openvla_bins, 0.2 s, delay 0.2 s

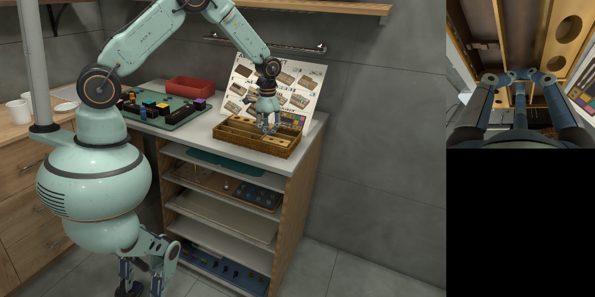R 171 -66 1160, 6 88 47, 86 -28 43, 1, tips 0 -7 146, 6 3 146, -10 5 147. Base. Camera 1390, 2 -87 -50

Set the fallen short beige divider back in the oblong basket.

128 129 128 128 135 132 0 128 128 128 128 128 128 128 128 128 128 128 128
